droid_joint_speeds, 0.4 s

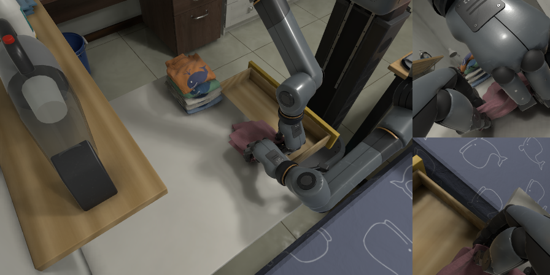R joints 90 2 -114 82 90 -41 8, 399 146 767, 0 -48 -88, -2 88 -48, 1, tips 15 41 122, 25 59 124, 6 59 124, -13 55 121. L joints 17 27 -16 53 -79 81 69, 498 145 768, 0 -49 -87, -1 87 -49, 0, tips 16 -36 125, 24 -51 125, 6 -52 126, -13 -48 121. Torso joints 688. Base. Camera 879 423 1496, -34 -47 -82, -81 58 0

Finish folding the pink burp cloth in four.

[-0.03, -0.08, 0.01, -0.10, 0.03, -0.06, -0.04, 1.00, 0.000, 0.000, 0.000, 0.000, 0.000, 0.000, 0.000, 0.000, 0.000, 0.000, 0.000, 0.000, 0.01, 0.00, 0.01, -0.07, 0.04, 0.04, -0.08, 1.00, 0.000, 0.000, 0.000, 0.000, 0.000, 0.000, 0.000, 0.000, 0.000, 0.000, 0.000, 0.000, 0.000, 0.000, 0.000, 0.000]
